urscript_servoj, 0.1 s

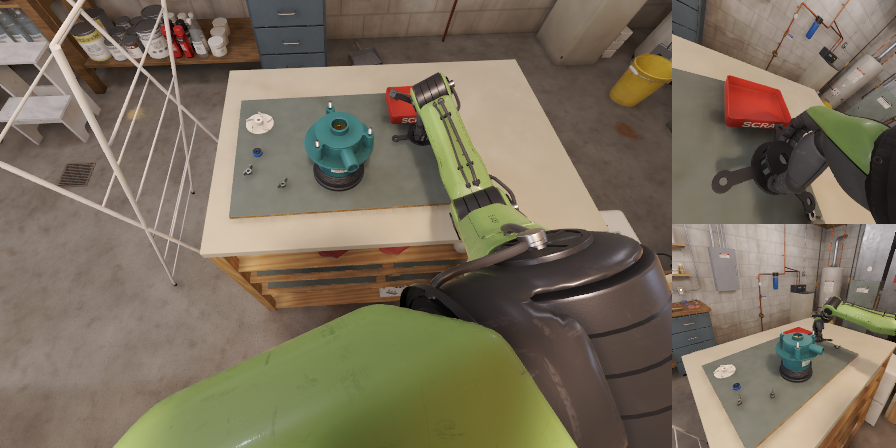R joints 26 33 73 -74 49, 569 -502 94, 1 -4 -100, 54 -84 4, 49, tips 15 13 124, 24 77 125, 6 77 125, -10 42 56. Torso joints 820. Base. Head -24 63. Camera 108 -26 695, 41 -18 -89, -40 -92 0
servoj([0.4451, 0.5697, 1.2675, -1.2984, 0.8572])
rq_move(124)
set_thumb([0.015, 0.013, 0.124])
set_index([0.024, 0.077, 0.125])
set_middle([0.006, 0.077, 0.125])
set_ring([-0.010, 0.042, 0.056])
set_torso([0.820])
set_base([0.000, 0.000, 0.0000])
set_head([-0.4141, 1.1012])

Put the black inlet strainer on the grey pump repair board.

servoj([0.4278, 0.5513, 1.1654, -1.1639, 0.8443])
rq_move(163)
set_thumb([0.017, 0.043, 0.118])
set_index([0.023, 0.063, 0.123])
set_middle([0.006, 0.062, 0.121])
set_ring([-0.010, 0.041, 0.056])
set_base([0.000, 0.000, -0.0003])
